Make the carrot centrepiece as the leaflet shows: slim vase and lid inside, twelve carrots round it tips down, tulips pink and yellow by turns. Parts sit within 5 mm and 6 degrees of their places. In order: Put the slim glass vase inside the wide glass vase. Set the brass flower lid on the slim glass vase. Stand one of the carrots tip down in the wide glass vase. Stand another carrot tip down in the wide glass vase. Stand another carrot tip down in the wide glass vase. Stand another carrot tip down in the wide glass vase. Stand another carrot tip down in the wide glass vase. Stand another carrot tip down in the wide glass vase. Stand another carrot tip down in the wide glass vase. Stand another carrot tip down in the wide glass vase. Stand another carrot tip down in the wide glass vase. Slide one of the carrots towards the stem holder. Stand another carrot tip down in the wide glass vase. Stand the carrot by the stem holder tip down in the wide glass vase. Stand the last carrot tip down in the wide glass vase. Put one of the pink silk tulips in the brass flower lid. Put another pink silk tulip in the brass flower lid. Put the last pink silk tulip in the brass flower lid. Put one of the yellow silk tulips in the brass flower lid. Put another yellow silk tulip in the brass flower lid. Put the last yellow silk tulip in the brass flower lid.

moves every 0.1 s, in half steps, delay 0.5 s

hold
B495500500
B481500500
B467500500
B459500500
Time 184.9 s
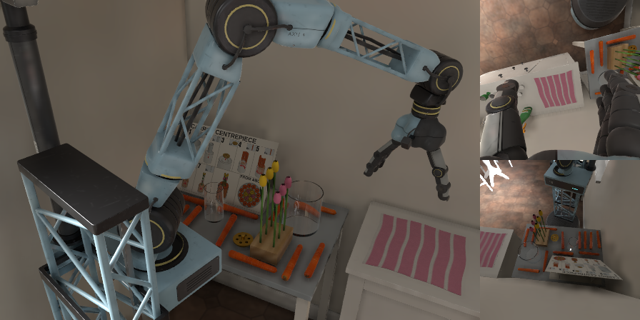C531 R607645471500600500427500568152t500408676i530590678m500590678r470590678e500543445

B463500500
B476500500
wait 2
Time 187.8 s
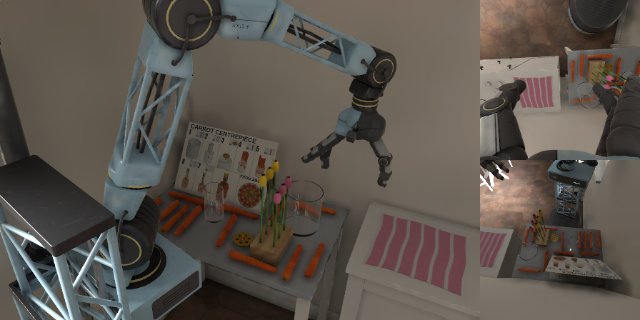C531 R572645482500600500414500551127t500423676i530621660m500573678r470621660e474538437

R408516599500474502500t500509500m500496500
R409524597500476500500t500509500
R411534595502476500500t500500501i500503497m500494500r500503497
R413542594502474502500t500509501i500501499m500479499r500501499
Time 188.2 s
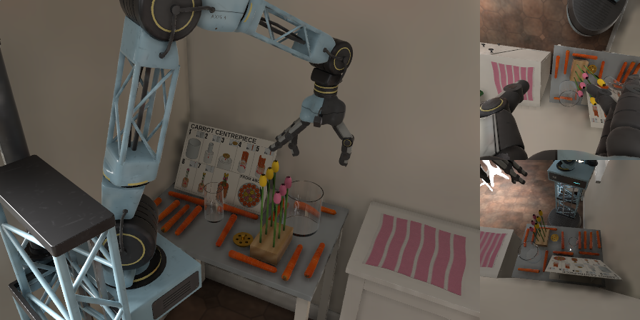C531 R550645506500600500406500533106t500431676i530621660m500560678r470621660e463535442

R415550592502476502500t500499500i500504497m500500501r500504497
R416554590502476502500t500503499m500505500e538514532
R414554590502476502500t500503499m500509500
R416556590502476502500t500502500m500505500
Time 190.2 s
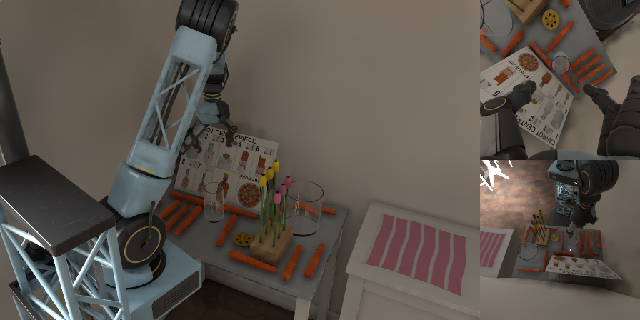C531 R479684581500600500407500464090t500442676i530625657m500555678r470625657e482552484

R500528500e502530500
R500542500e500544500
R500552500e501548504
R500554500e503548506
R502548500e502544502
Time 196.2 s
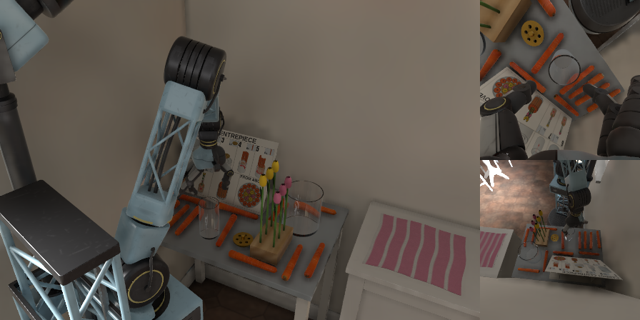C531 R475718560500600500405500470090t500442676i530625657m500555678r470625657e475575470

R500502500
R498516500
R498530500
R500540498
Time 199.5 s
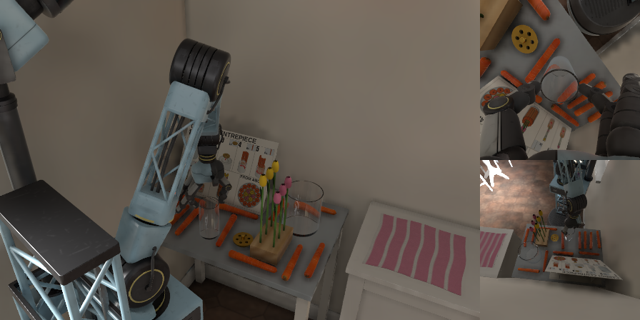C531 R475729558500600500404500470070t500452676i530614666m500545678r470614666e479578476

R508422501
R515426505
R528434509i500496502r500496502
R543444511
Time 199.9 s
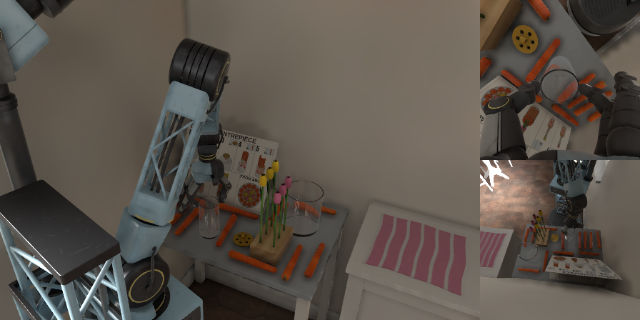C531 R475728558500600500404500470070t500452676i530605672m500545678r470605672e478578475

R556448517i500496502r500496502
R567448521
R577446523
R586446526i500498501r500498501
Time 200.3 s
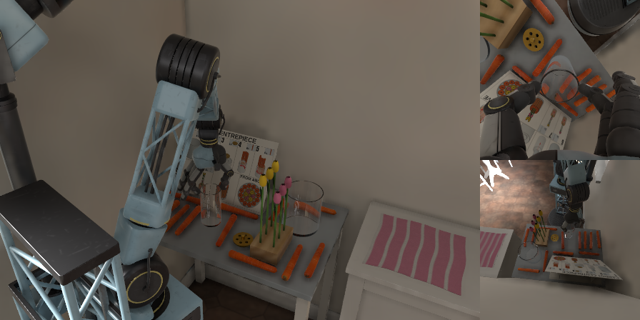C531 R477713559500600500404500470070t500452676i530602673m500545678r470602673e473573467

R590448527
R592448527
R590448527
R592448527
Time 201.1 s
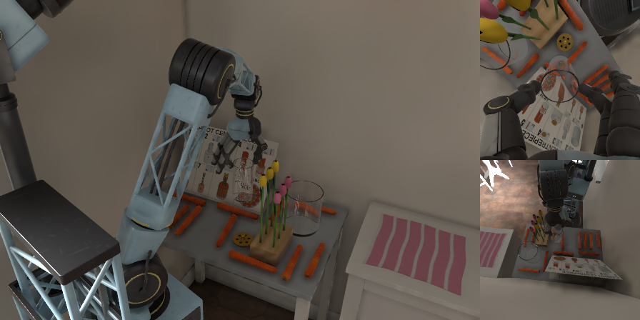C531 R508691568499600500405499470070t500452676i530597676m500545678r470597676e481575465

R595504512
R594518504
R589522497
R577516489
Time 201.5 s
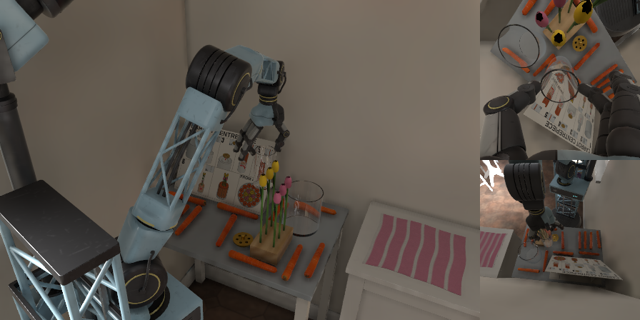C531 R527681574499600500405499470070t500452676i530597676m500545678r470597676e489580468

R566508484
R554500482
R540498483
R524496488
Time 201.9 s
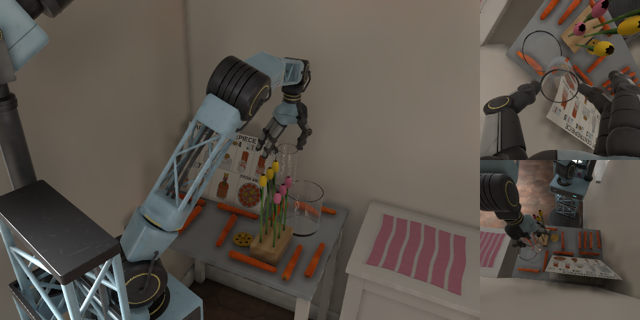C531 R547682576499600500405499470070t500452676i530597676m500545678r470597676e500587472

R513496492
R505498495
hold
hold
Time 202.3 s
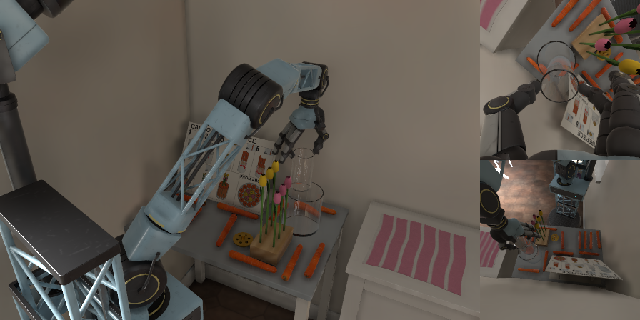C531 R560684573499600500405499470070t500452676i530597676m500545678r470597676e507592473

hold
hold
R500516500
R500538500
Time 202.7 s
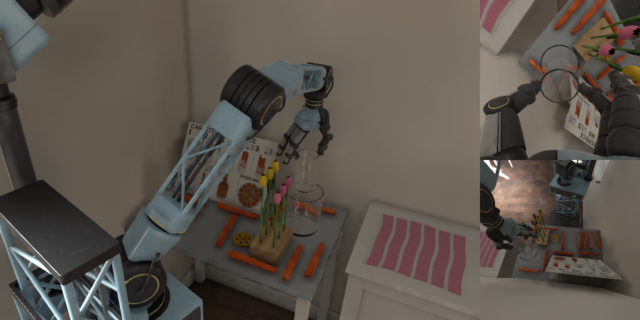C531 R563684571500600500405500470070t500452676i530597676m500545678r470597676e508592472

R502564500
R502578500
R500590500
R500592500
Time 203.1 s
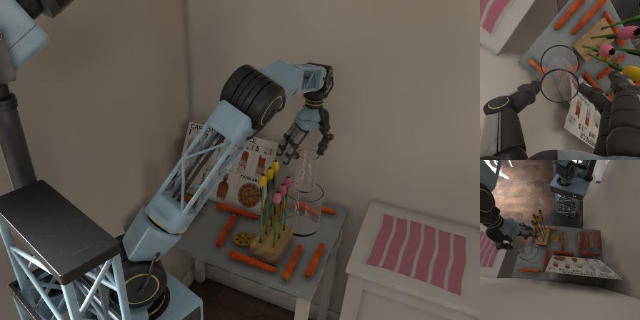C531 R563684571500600500405500470070t500452676i530597676m500545678r470597676e508592472

R498592500
R500590498
R500572500
R498550500
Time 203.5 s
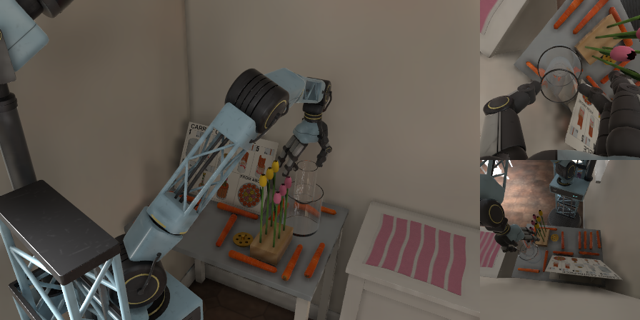C531 R563701571500600500404500470070t500452676i530597676m500545678r470597676e512596474

R498522500
hold
hold
hold
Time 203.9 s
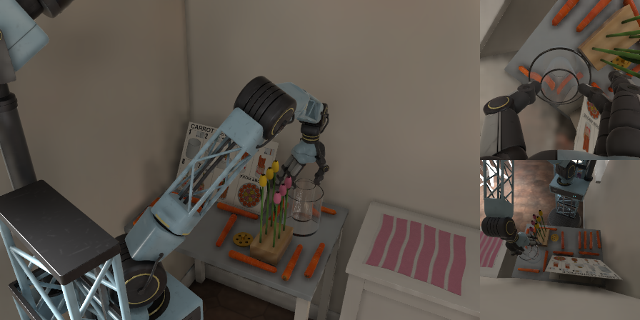C531 R563719571499600500404499470070t500452676i530597676m500545678r470597676e516601477

hold
hold
R500504498
R500508498
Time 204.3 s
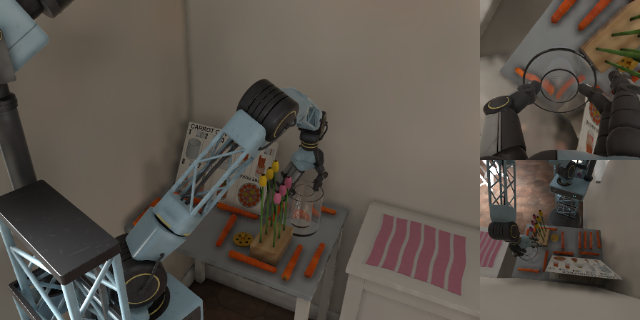C531 R563723572500600500404500470070t500452676i530597676m500545678r470597676e517603478

R500510500
R500508500
R500506500
hold
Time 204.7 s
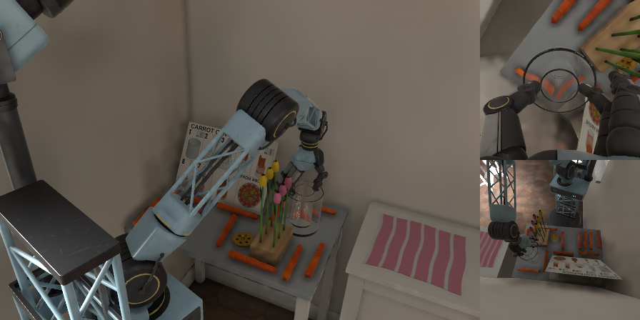C531 R563723572500600500404500470070t500452676i530597676m500545678r470597676e517603478

R500500500
hold
hold
Rt500492500i500499500m500505500r500499500
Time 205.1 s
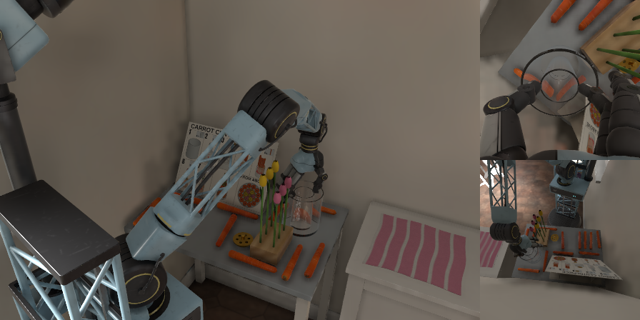C531 R563726571500600500405500470070t500452676i530597676m500545678r470597676e518604478

Rt500488500m500507500
Rt500487500m500508500
R500502498t500492500m500508500
R500500500t500492499
Rt500493499
Rt500497498
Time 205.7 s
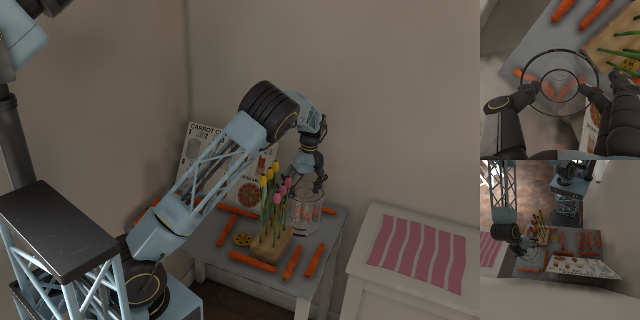C531 R563726571500600500405500470074t500449676i530596676m500547678r470596676e518604479

R502504500t500498498
Rt500498499
hold
hold
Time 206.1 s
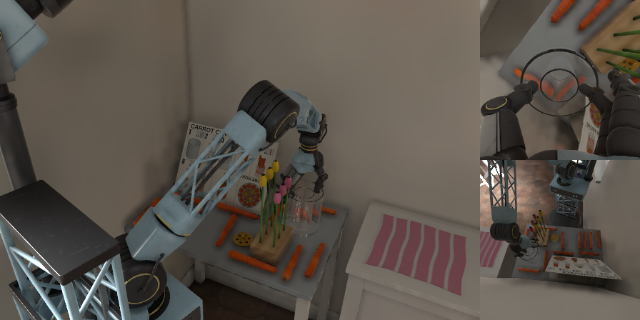C531 R563726571500600500405500470078t500446676i530596676m500548678r470596676e518604478

R500490498
R500474498
R500456500m500498500
R498452500m500496500
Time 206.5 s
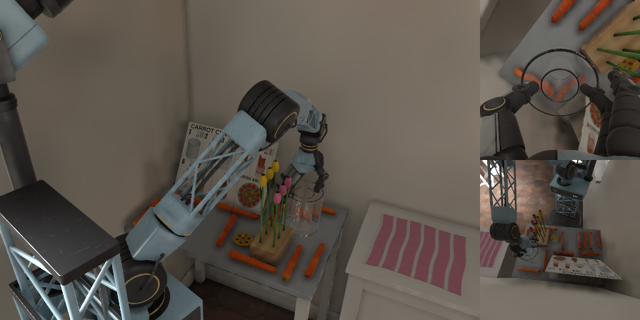C531 R563726571500600500404500470078t500448674i530596676m500549678r470596676e518604479

R500468500
Rm500499500
hold
R498500502
hold
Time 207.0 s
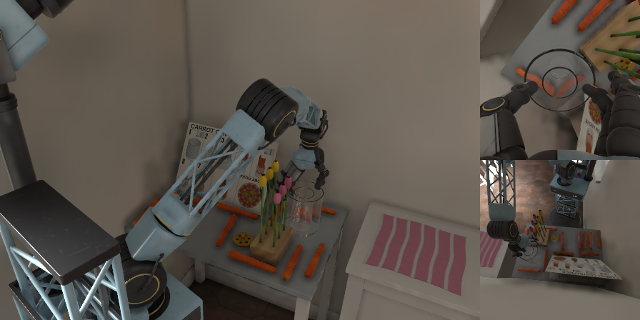C531 R563719571500600500404500470084t500446674i530596676m500552678r470596676e516601477

hold
R498492514497506494500t500488502i500529481m500497500r500529481
R495482529497512492500t500492502m500493500
R488468537502518502500t500497501m500490500
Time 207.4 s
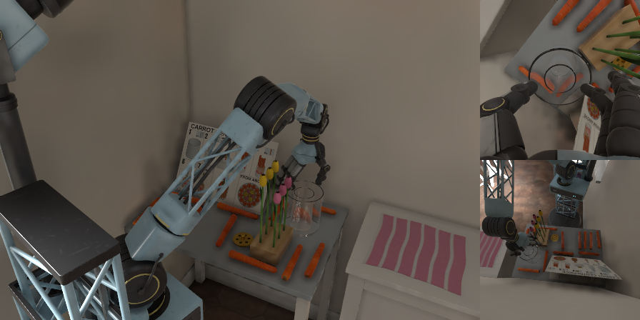C531 R563717571500600500405500470082t500445674i530596676m500550678r470596676e516601477

R482458527510524512500m500488500
R456462514510532512500m500488500
R422470508505536505500t500506500m500488500
R399478505502536502500t500509500m500488500
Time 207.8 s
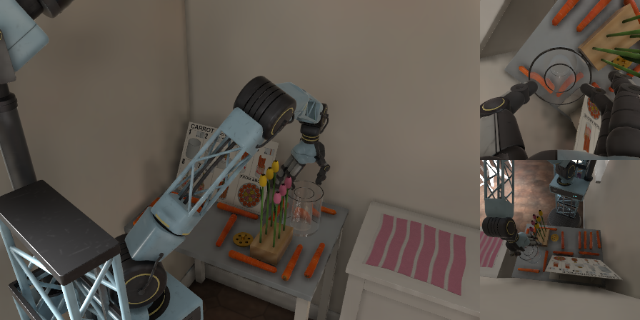C531 R563716572501600500404501472083t500443675i530602673m500550678r470602673e515601478

R398480499500538500500t500511500m500494500
R398482498500538500500t500512500m500494500
R394482500500538500500t500512500m500497500
R396482500500538500500t500512500
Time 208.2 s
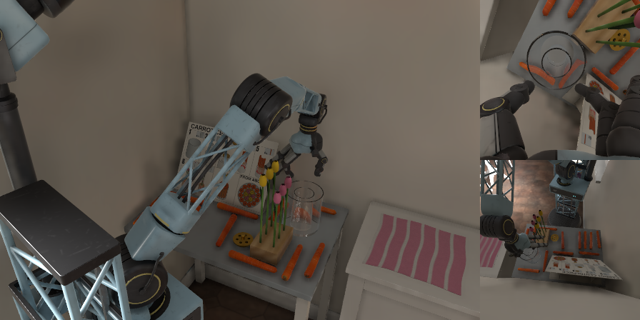C531 R558709578497600504401497489076t500439676i530624657m500538678r470624657e512599479

R398486498500540500500t500512500
R399496491500544500500t500512500
R403512480498548500500t500512500
R423536467498552500500t500501499m500498499
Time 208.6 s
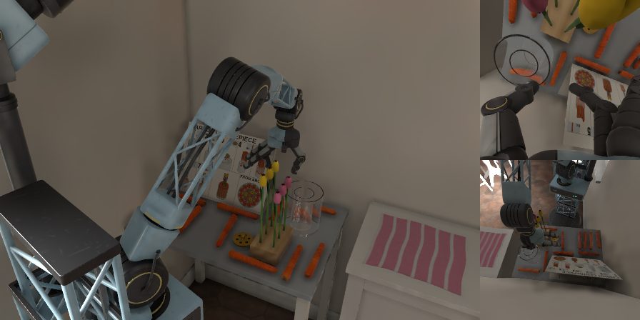C531 R537705579498600505401497517055t500449676i530625657m500527678r470625657e498588477

R443560455498554500500t500503499i500498501m500492498r500498501
R468576447500548500500t500502500i500500499m500501500r500500499
R488584445500542500500t500504500i500501499m500502500r500501499
R500586443498540500500t500504501m500504501
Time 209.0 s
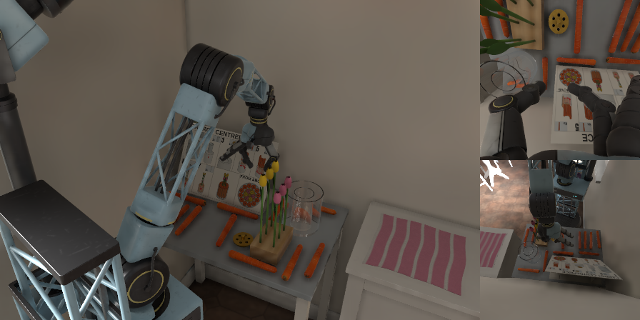C531 R516702578501600506411498546040t500462676i530625657m500525678r470625657e483580476

R503588445498538500500t500504500
R501586445500538498500t500503499i500498502m500494498r500498502
R501584445500538498500t500501500i500499501m500501500r500499501
R505580446498536500500t500501500m500501500
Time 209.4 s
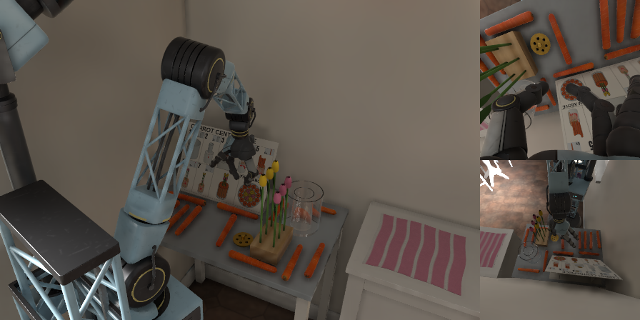C531 R503716567504600504437499578031t500468675i530623658m500522677r470623658e475577476

R508572454498530502500m500503501
R517548469499520506500
R519526482499510508500
hold
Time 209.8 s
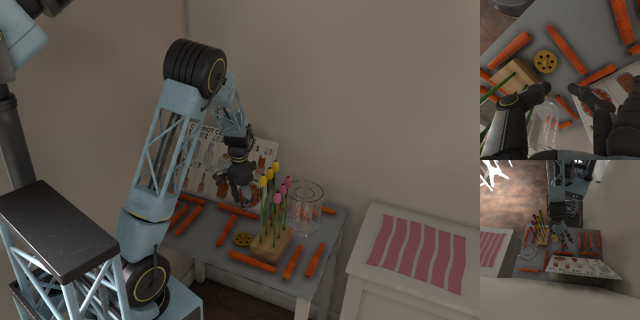C531 R503732557504600502459500591029t500472676i530625657m500524678r470625657e476579480

R504502499
hold
R502500500
hold
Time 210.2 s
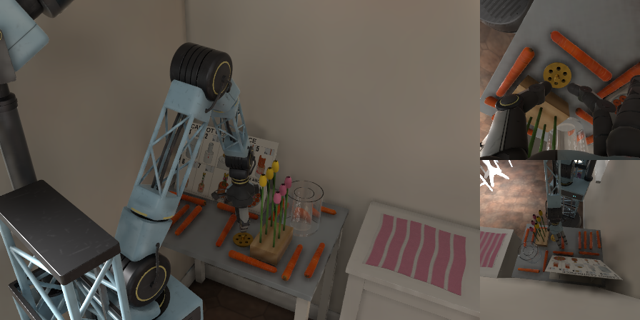C531 R506747547502600500480500598029t500472676i530624657m500525678r470624657e481583485

hold
R498516500
R498532500
R498540502
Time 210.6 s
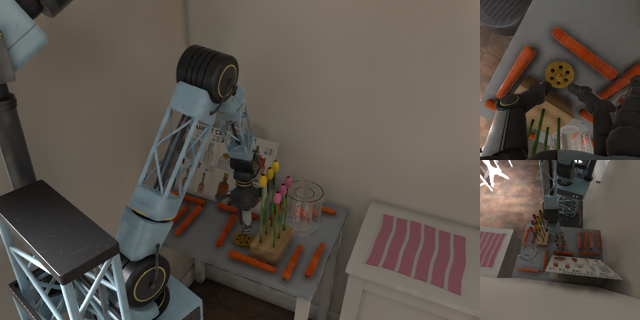C531 R507748547500600500481500598029t500472676i530624657m500525678r470624657e482584485

R498538500
R500534500
R500528500
R500514500
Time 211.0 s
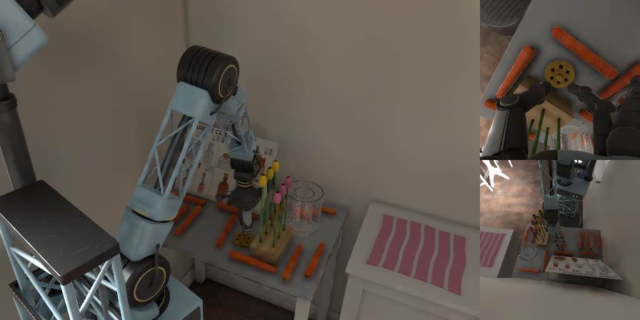C531 R507749547501600500481500598029t500472676i530624657m500525678r470624657e483584486

hold
hold
hold
R500500500t500501500m500499500
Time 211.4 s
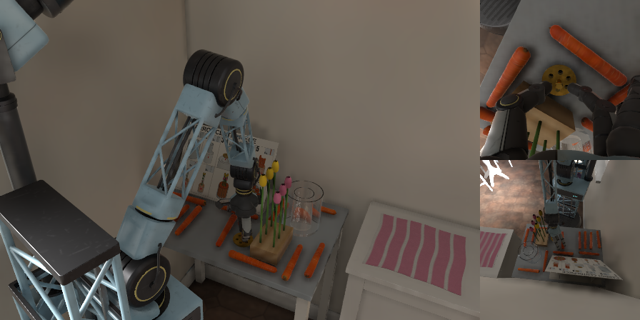C531 R507757547500600500481500598029t500472676i530624657m500525678r470624657e486589491

Rt500504500m500496500
hold
Rt500504500m500496500
Rt500504500m500495500
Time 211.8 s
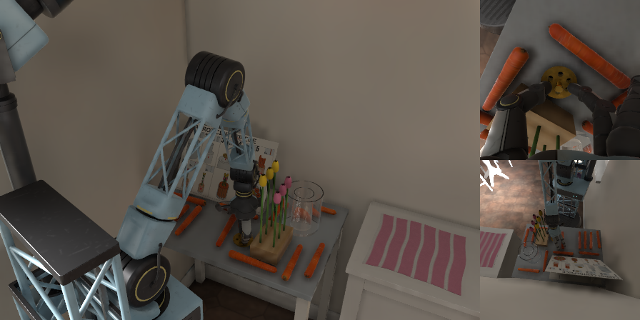C531 R507759547501600500481500598029t500472676i530624657m500525678r470624657e486589492

Rt500504500
Rt500504500m500495500
Rt500504500m500495500
Rt500504500m500495500
Rt500502499m500496498
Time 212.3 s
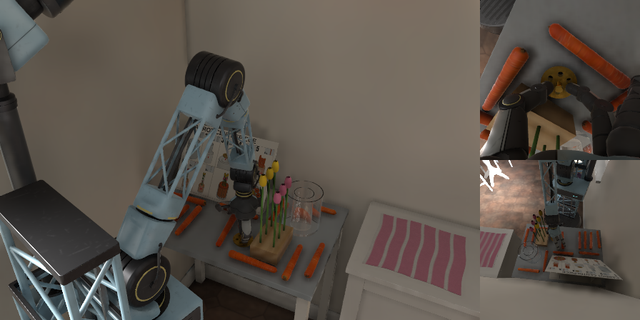C531 R507759547501600500481500598021t500476675i530624657m500520678r470624657e486590493

Rt500506497i500495504m500489495r500495504
Rt500511495i500493506m500482491r500493506
Rt500512495i500493506m500481491r500493506
Rt500512495i500492506r500492506
Ri500492506r500492506
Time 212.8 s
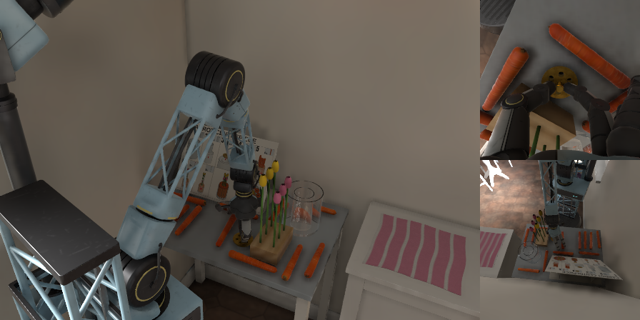C531 R507759547501600500481500598013t500480676i530624657m500516679r470624657e486589493

Ri500492506m500482493r500492506
Rt500512496i500492505r500492505
R500496500i500492505r500492505
R500478500i500493504m500482492r500493504
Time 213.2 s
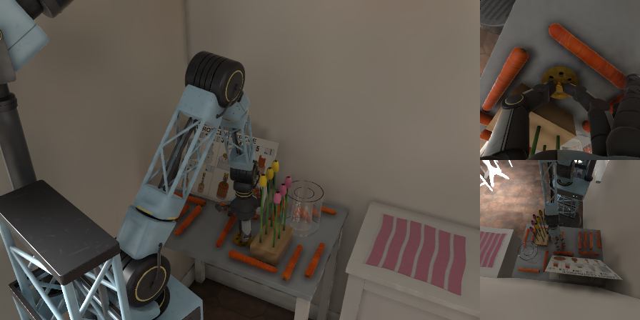C531 R507759547501600500481500598010t500481675i530618663m500514677r470618663e486590493

R500456500i500492505r500493504
R500432500500498500500
R500418498500496500500i500495502r500495502
R500408500500494502500
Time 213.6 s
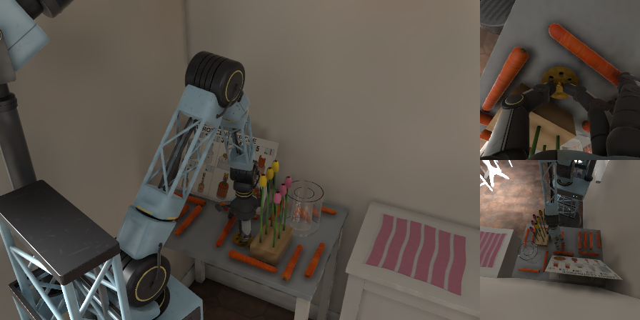C531 R506759548501600500481500598010t500481675i530609669m500514677r470608670e486590493

R502404500498492502500r500497501
R502404500498492500500i500496502r500496501
R500404500498494500500
R500402500500494500500
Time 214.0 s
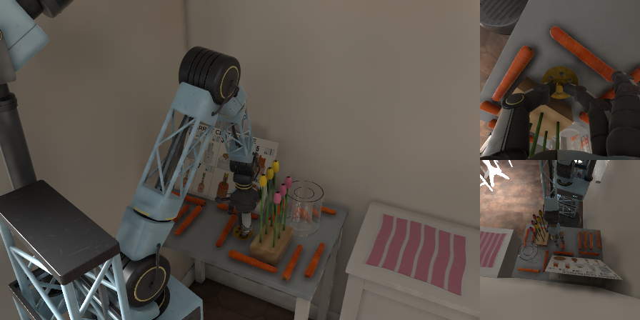C531 R506748548501600500480500598010t500481675i530601674m500514677r470600674e483585487

R500402500500494500500
R500402500498492500500
R500402502498492502500
R502404502498494502500
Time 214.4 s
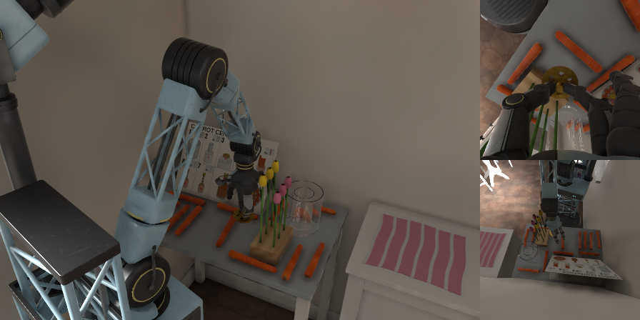C531 R507728547501600500475500597010t500481675i530597675m500514677r470595676e476577474

R500404500500494500500
R500404500500494500500
R500404500498492500500
R504404501498492500500
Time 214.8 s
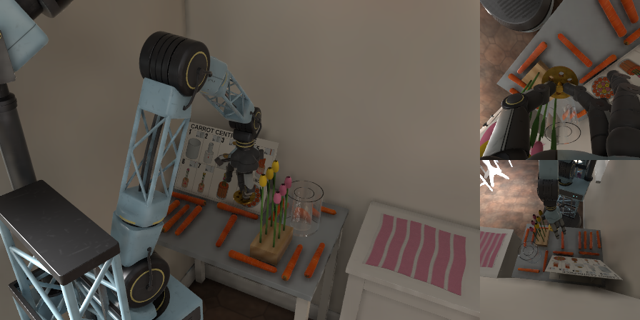C531 R506708547501600500470500595010t500481675i530595677m500514677r470594676e467571464

R507404503498492500500
R517408507498492502500
R535416514498492500500
R559444524500490500500
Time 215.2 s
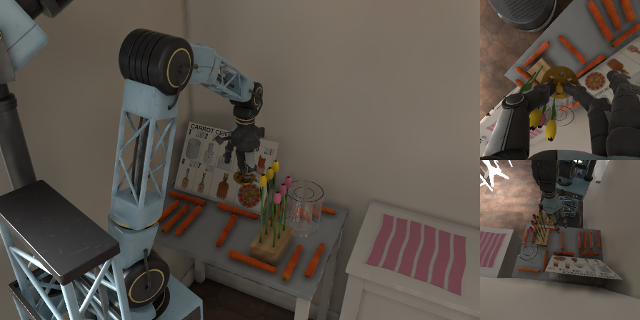C531 R506687547501600501465499594010t500481675i530595677m500514677r470594676e459567456

R577476531500490500500
R587508535498490500500
R588528537498492500500
R583538536500492500500
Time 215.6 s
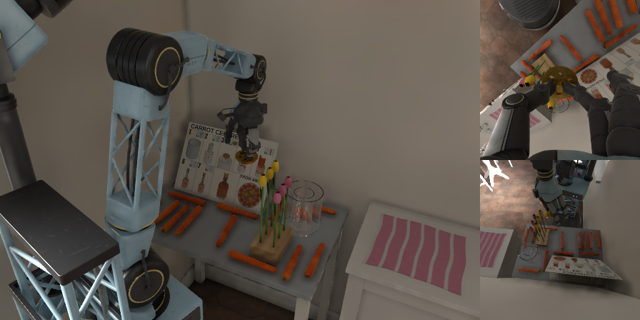C531 R509668549500600500459500591010t500481675i530595677m500514677r470594676e454566451

R583540534502492500500
R583542534502494498500
R583542534502494498500
R581544533502492498500
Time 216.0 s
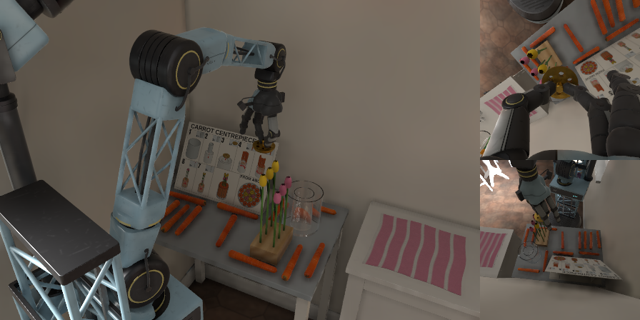C531 R524664555500600499453500588010t500481675i530595677m500514677r470594676e463569458

R579548531502492498500
R574556530500492498500e567546535
R566566529500492500500e563546534
R550578522502492500500e550542528
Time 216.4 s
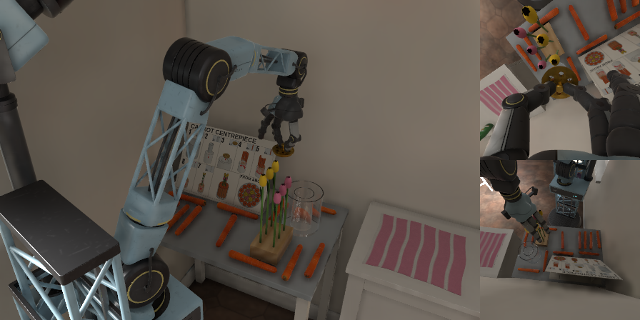C531 R544673563499600499448500585010t500481675i530595677m500514677r470594676e481577470

R533586515502492498500e538534522
R517592507502492498500e529528517
R506594501502494498500
R500586498502496498500
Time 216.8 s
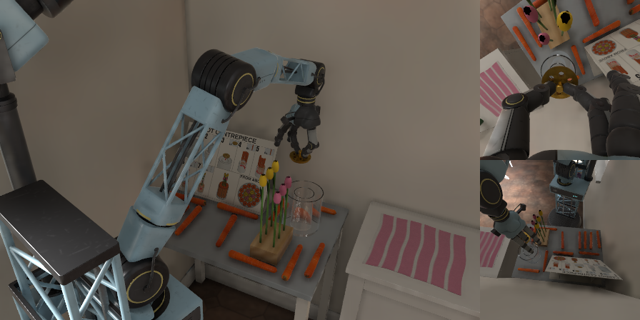C531 R557683569500600499443500582010t500481675i530595677m500514677r470594676e492584476

R498574498502496500500
R500556500
R500542500
R498520500
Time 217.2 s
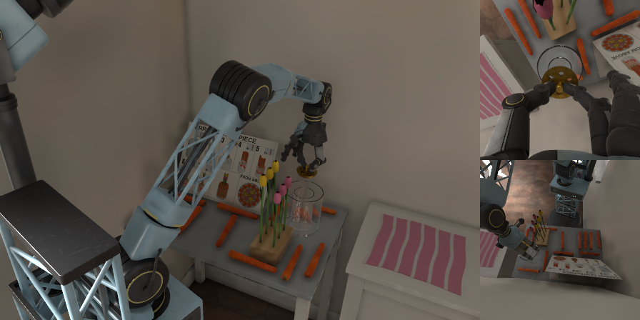C531 R564701572499600499439500579010t500481675i530595677m500514677r470594676e501593482

hold
hold
hold
hold
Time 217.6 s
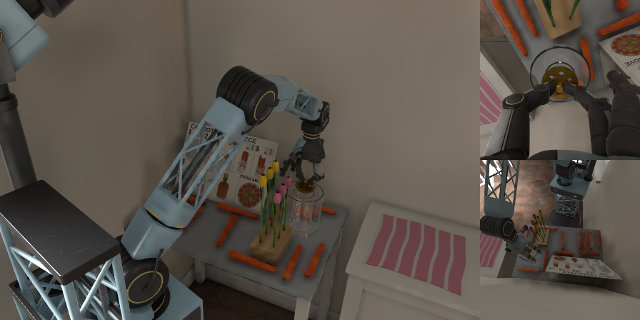C531 R564716572499600500437500578010t500481675i530595677m500514677r470594676e505597485

R500502498
R498504498
R500508498
R500510500
R500510500
R500510500
